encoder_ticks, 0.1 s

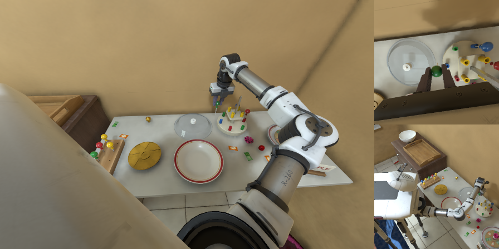R joints 20 101 -81 79 -84 91 17, 813 230 939, 12 12 -99, 69 -72 0, 25. Torso joints 537. Base. Head 34 44. Camera 238 46 1333, 60 40 -69, 56 -83 0
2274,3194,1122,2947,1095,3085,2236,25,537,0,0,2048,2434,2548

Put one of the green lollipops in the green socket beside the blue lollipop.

2241,3192,1102,2817,1079,3083,2180,20,537,0,0,2048,2434,2548
